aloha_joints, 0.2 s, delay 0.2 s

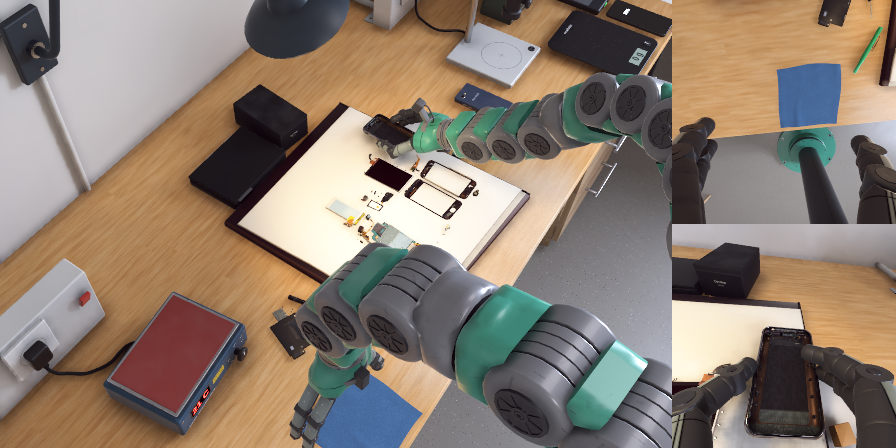R joints 15 19 25 21 -52 -6 87, 758 -668 47, 80 -29 -53, -24 -96 15, 49, tips 0 -35 145, 12 24 145, -12 38 147. L joints -18 12 -3 17 4 25 87, 631 -12 207, 0 0 -100, -39 -92 0, 126, tips 0 75 145, 12 -74 147, -12 -74 147. Camera 492 383 1166, 21 -56 -80, -94 -35 0
[-0.315, 0.218, -0.045, 0.292, 0.073, 0.440, 1.519, 1.00, 0.000, 0.075, 0.145, 0.012, -0.074, 0.147, -0.012, -0.074, 0.147, 0.263, 0.325, 0.431, 0.362, -0.915, -0.111, 1.519, 0.39, 0.000, -0.035, 0.145, 0.012, 0.024, 0.145, -0.012, 0.038, 0.147]

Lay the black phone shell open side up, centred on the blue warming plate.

[-0.315, 0.218, -0.045, 0.292, 0.073, 0.439, 1.519, 1.00, 0.000, 0.075, 0.145, 0.012, -0.074, 0.147, -0.012, -0.074, 0.147, 0.223, 0.303, 0.460, 0.363, -0.871, -0.091, 1.436, 0.27, 0.000, -0.024, 0.143, 0.012, 0.024, 0.145, -0.012, 0.022, 0.145]
